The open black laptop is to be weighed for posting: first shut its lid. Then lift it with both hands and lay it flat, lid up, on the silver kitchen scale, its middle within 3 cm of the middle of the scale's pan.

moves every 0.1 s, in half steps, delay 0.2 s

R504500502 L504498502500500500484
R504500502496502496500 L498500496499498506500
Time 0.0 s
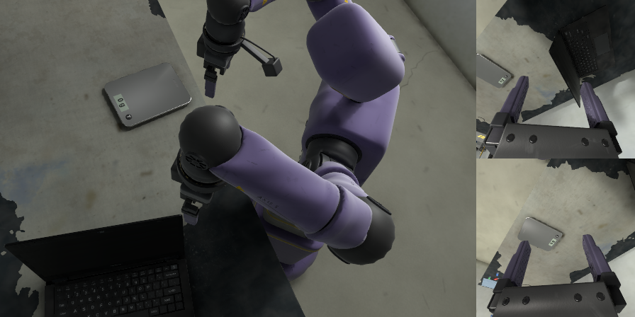C564 R504645360500600500466500406068e546609396 L500630294500600500466500406068e550605278

R506500499487504491500 L489502489500494516500e496516480
R512504499476510480500 L474506478499488532500e503526468
R516510498467516469500 L453508468498486546500e515528464
R520518500460520464500 L439510468497488557500
R524526504460522462500 L429510471496490561500
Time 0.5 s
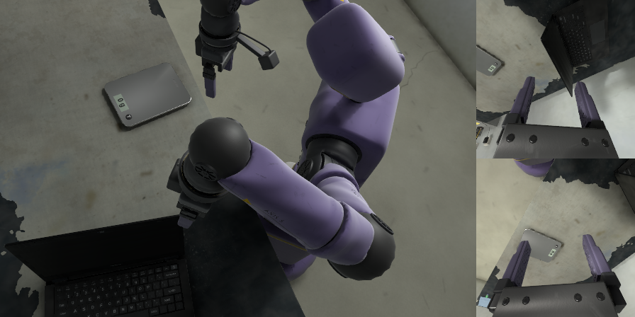C564 R506645359512598487460492409068e544611399 L495631290482598499473494404052e551608274

R531532505460524462500 L423510475496494563500
R533538509462526459500 L422510481496500565500
R535542511466526459500e502552564 L425510489496508563500
R535548513468526459500e512554563 L429510497494514561500
R538554516468528457500e514564563 L434508502492518561500
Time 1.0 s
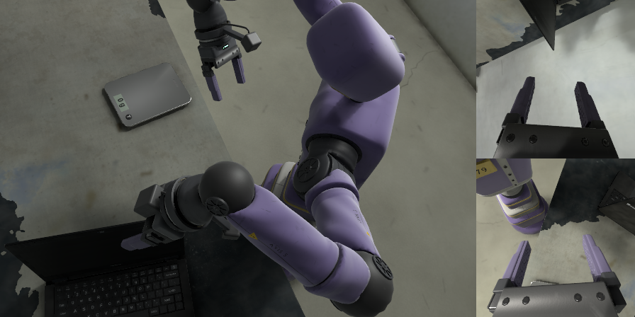C564 R511653360536579451438481424068e541622415 L476634283436577494485480403052e554618264

R540558520470530457500e522568562 L438508508492522561500
R542562520471530455500e527568556 L447510513489526557500
R542566520473528454500 L455512516487530553500
R541568524475530454500 L462512520485534552500
R541570524477530454500 L470514521483536548500
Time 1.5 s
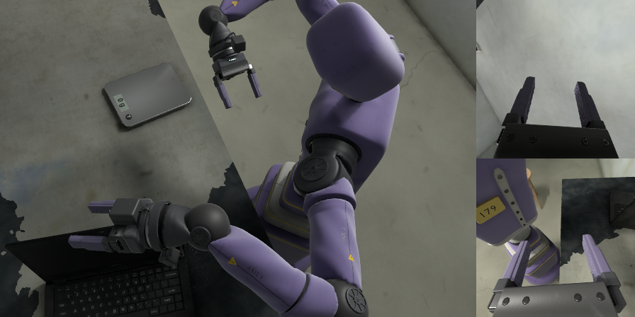C564 R522670365544539419412497452068e547639433 L456637284404526507483462409052e552633257

R538566522480528458500 L478514524482538542500
R534560521484524461500 L486514523481536534500
R532558521486522461500 L490514523479534530500
R534562523486524457500e533542509 L495516527475538529500
R537570527485528453500e537542506 L499518528471542529500
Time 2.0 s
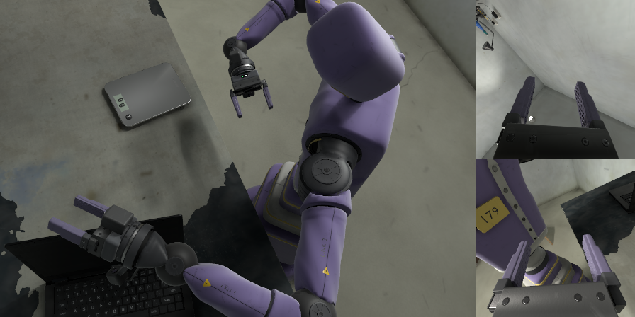C564 R532689371528506404408529474068e559658443 L448641290409492540473438426052e546648255

R537572527485528451500e536546502 L503520528468544527500
R537572527487528449500 L509520529466544523500
R533570525489528449500 L513524529462544520500
R530568523491528449500 L515524527459544516500
R530564523491526449500 L516526525457540512500
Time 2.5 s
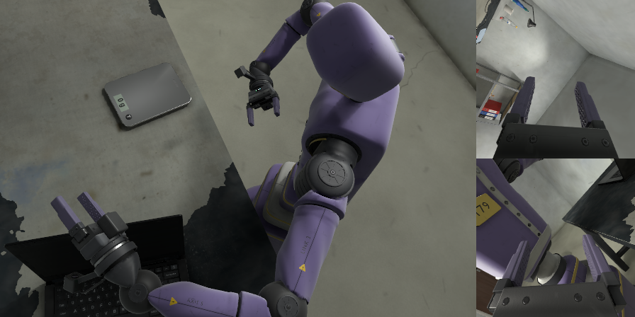C564 R541708379499486401426567491068e570670445 L448647297435491576468413462052e536653257

R528560523491526447500 L520526522455538508500
R526558522493526446500e537528492 L524526520450538507500e457482530
R522554520495524446500e537520492 L524526518448536505500
R520548518497524446500e526510495 L525526514446532501500
R517542514497522450500 L525528512446528499500
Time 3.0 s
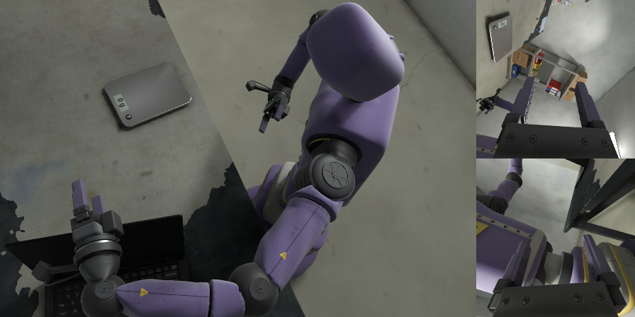C564 R548724384469486406463593499068e580679443 L451655303465520592470405510052e524651264

R517536512499514466500 L525528508443524497500
R515528511500506484500 L525526506441520496500
R509516505 L524524502441518496500
R504504502500502500500 L522524498439514494500
L522524494439510494500
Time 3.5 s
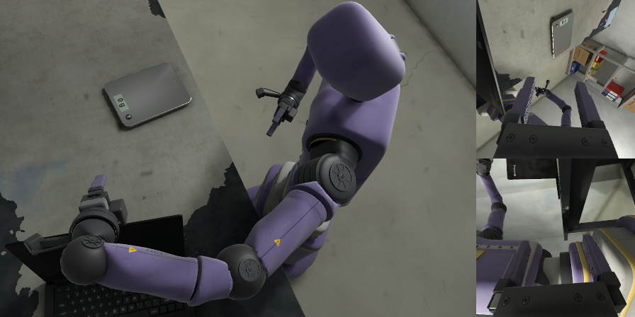C564 R552736389452500412500600500068e585682442 L458663305490570570478429567052e518644270

L521522490439506494500
L519520488439504494500
L517520486437500492500
L514520481433494492500
L512518475435492494500
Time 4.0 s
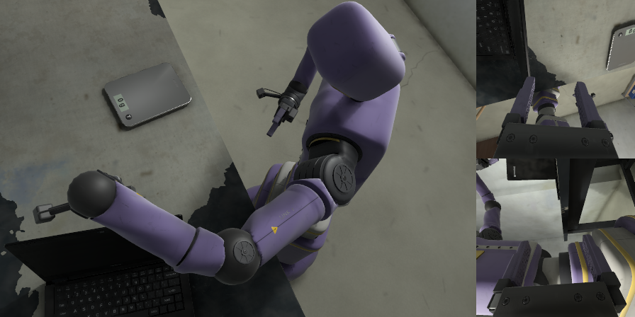C564 R553736389451500413500600500068e585682442 L463670303500598520481481596052e515639275

L507520473460496498500
L504522476
L502514482
hold
hold
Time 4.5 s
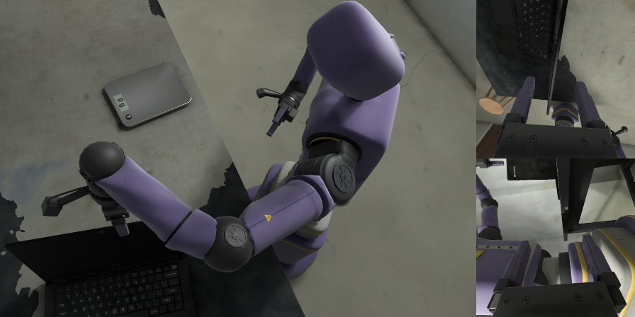C564 R553736389451500413500600500068e585682442 L464676296504598483476518596052e512638279

hold
hold
hold
L506498501
hold
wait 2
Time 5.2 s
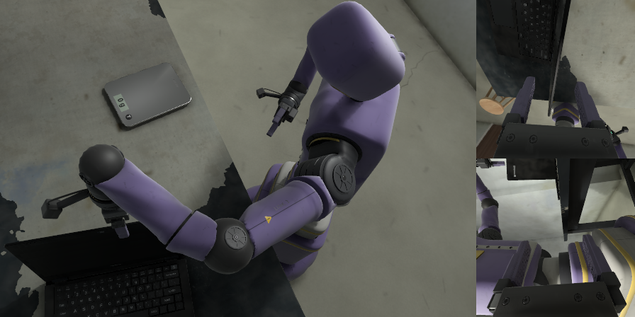C564 R553736389451500413500600500068e585682442 L464676296504598483477518596052e512638278

L504516496
L503534492
L503552490e500510496
L505560489e503516492
L505548489500498500500
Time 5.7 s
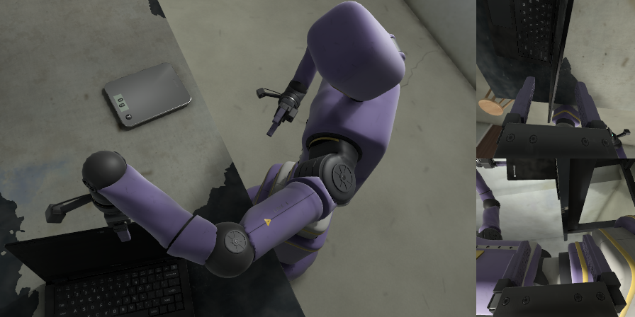C564 R553736389451500413500600500068e585682442 L465681295504598483477518596052e512640277

L503530494
L504514498
hold
hold
hold
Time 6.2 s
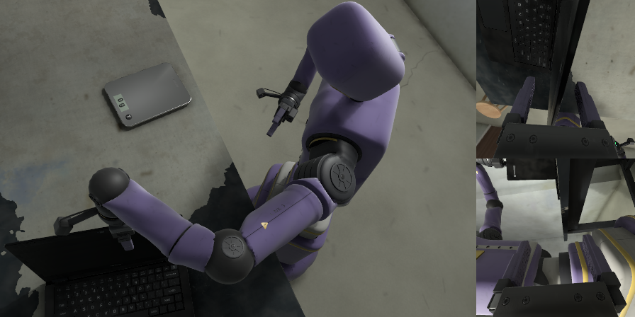C564 R553736389451500413500600500068e585682442 L465691293505598483476518595052e513643275

L502498500500500500460
L502498500500500500460
L504498500500500500460
L504498500500500500460
L502498500500500500472
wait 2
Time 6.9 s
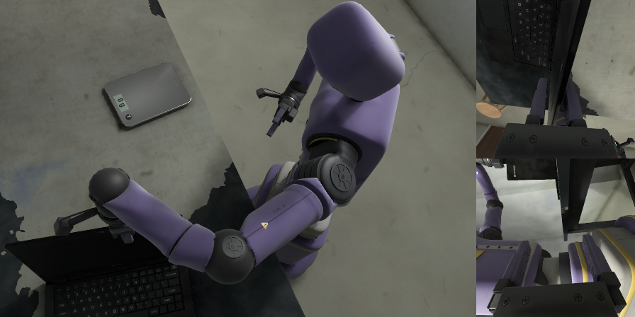C564 R553736389451500413500600500068e585682442 L465691293505598483476518595013e513643275

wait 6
L504498498
hold
hold
L509498505
L515498515
L529498531500500500500
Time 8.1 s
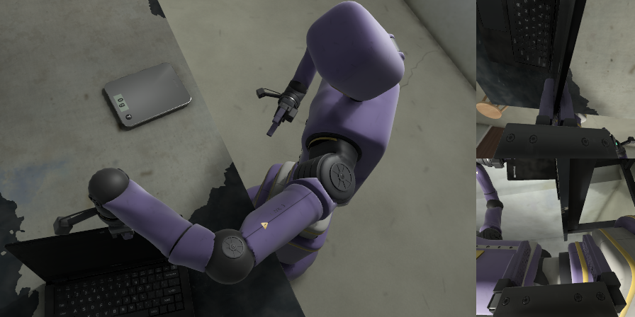C564 R553736389451500413500600500068e585682442 L465691293505599483477517596005e513643275

L545498550
L557500567
L558496577506496501500
L558496579
L558496579504498502500e484486526
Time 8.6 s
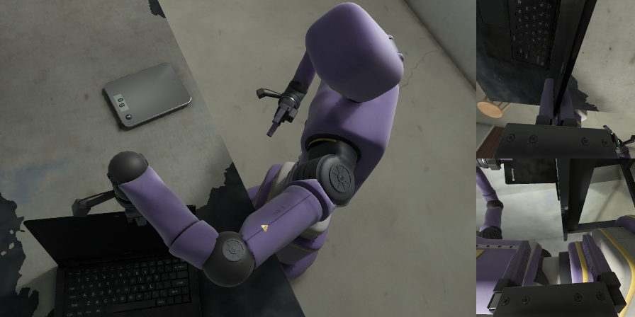C564 R553736389451500413500600500068e585682442 L472691303504598481479519596005e513643275

L558496579e483484530
L558494579504500502500e480484538
L558496577e478484544
L558496577
L558496577502502502500
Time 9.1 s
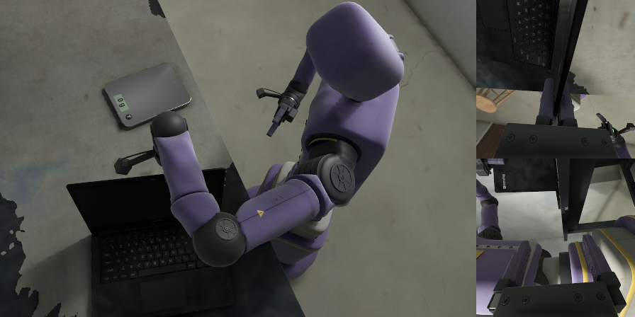C564 R553736389451500413500600500068e585682442 L488691324505598481480519596005e509639282

L558496577502504502500
L558494577
L558494577504502502500
L558494577504502502500
L558494577e500484582
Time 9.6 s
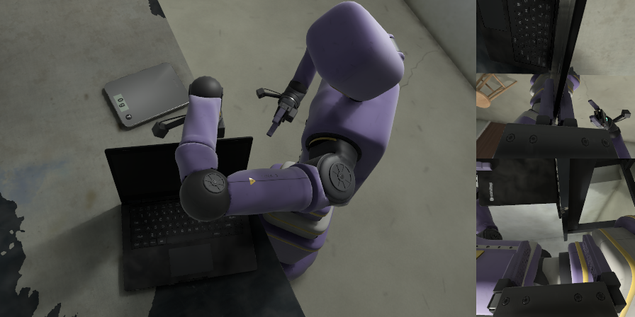C564 R552736389451500413500600500068e585682442 L503691345504598481482520596005e503635299

L556494575504500502500
L553494571
L546496564504502502500
L539496550
L528494536504502502500
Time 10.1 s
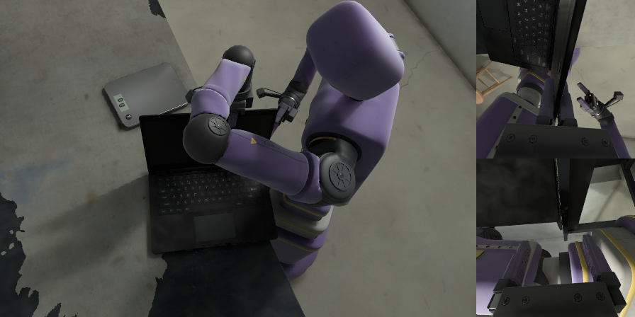C564 R553736389451500413500600500068e585682442 L518691366504598481483519597005e503632322

L516494519
L507494507
hold
L502492500
hold
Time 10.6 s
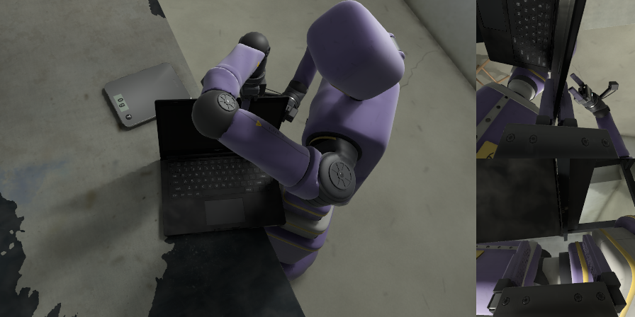C564 R553736389451500413500600500068e585682442 L524692375503598482485518597005e505633332

L500494498
L491494495502496500500
L481494490502492500500
L468496483500488500500
L462496478496486500500
L470498479494490501500
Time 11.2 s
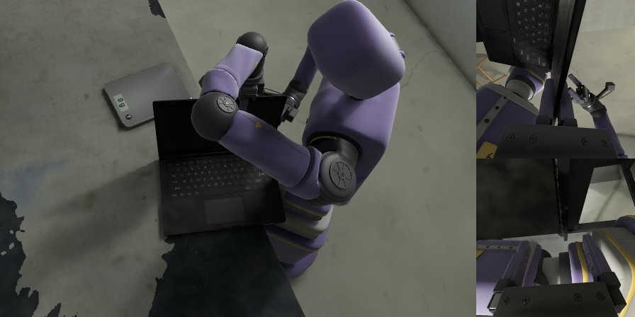C564 R553736389451499413500600500068e585682442 L523691375503599483483517597005e504633330

R502498498 L483496486494494499500
hold
L499496492
hold
hold
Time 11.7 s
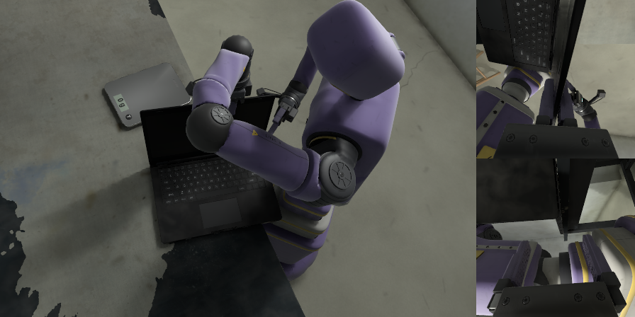C564 R553736389451500413500600500068e585682442 L516691373504599486475515596005e503633325

L501496492494498499540
L501496492494498499540
L501496492494500499540
L502498496496500500540
L502500498498500500540
hold
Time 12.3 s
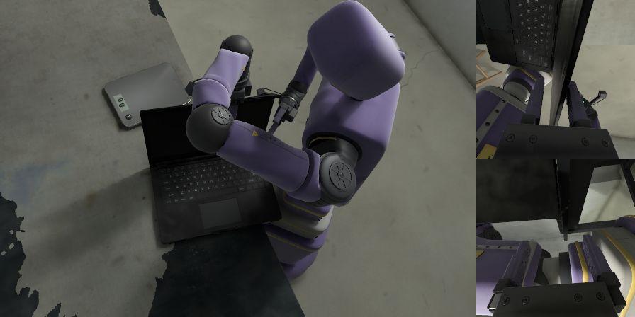C564 R553736389451500413500600500068e585682442 L516691372505599484475517595035e503633325

R500498498
hold
hold
L503498494
L505496485
L509492467500500498500
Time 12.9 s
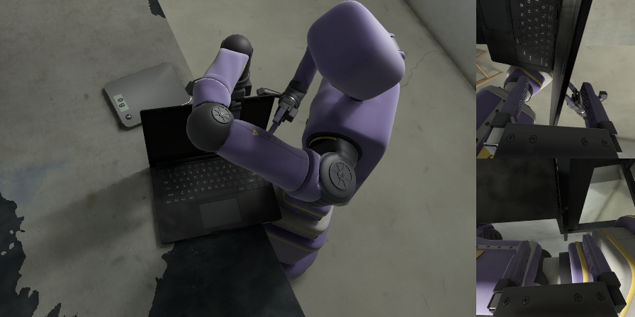C564 R553736389451500413500600500068e585682442 L516691372505598483475517595068e503633326

L513488445498498496500
L515484426497498492500
L518482414497498488500
L521488406494498482500
L523496401494498478500
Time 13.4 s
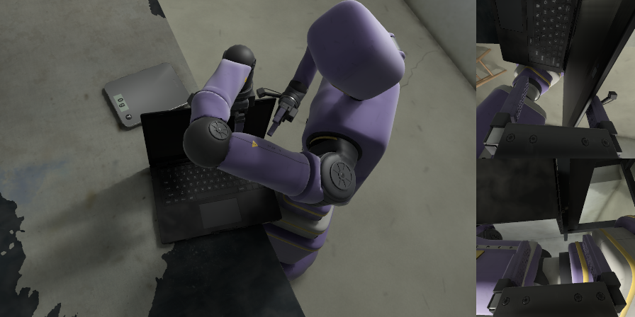C564 R553736389451499413500600500068e585682442 L518689361508598483474519595068e502632315

L523508403494498476500
L521522406492496475500
L519536410492496475500
L518546416491498473500
L517556424491498473500
